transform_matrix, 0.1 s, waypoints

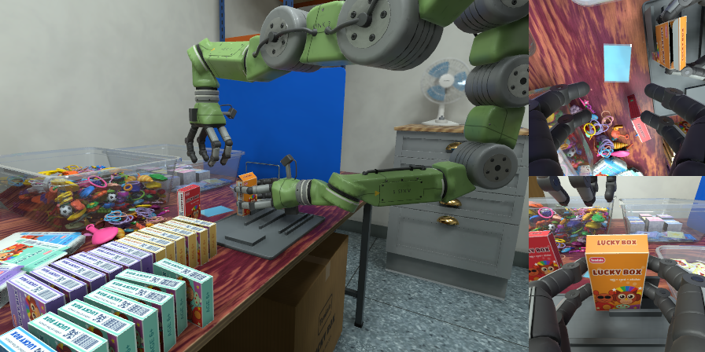R 555 -37 59, 99 1 -15, 1 -100 1, 59, tips 18 -37 146, 18 38 146, -18 37 146, -18 -37 146. L 652 5 138, 0 0 -100, -97 25 0, 60, tips 18 38 139, 18 -38 139, -18 -38 139, -18 37 139. Base. Camera 98 622 269, 52 -83 -20, -85 -53 1
right matrix: 0.152 0.012 0.988 0.555 0.016 -1.000 0.010 -0.037 0.988 0.014 -0.152 0.059; gripper: 0.059; thumb: 0.018 -0.037 0.146; index: 0.018 0.038 0.146; middle: -0.018 0.037 0.146; ring: -0.018 -0.037 0.146
left matrix: -0.250 -0.968 0.002 0.652 -0.968 0.250 -0.003 0.005 0.002 -0.003 -1.000 0.138; gripper: 0.060; thumb: 0.018 0.038 0.139; index: 0.018 -0.038 0.139; middle: -0.018 -0.038 0.139; ring: -0.018 0.037 0.139
base: 0.000 0.000 0.000

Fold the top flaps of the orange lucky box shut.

right matrix: 0.155 0.004 0.988 0.555 0.012 -1.000 0.002 -0.037 0.988 0.012 -0.155 0.059; gripper: 0.045; thumb: 0.018 -0.033 0.146; index: 0.018 0.033 0.146; middle: -0.018 0.033 0.146; ring: -0.018 -0.033 0.146
left matrix: -0.261 -0.965 -0.003 0.652 -0.965 0.261 0.001 0.005 0.000 0.003 -1.000 0.113; gripper: 0.059; ring: -0.018 0.038 0.139
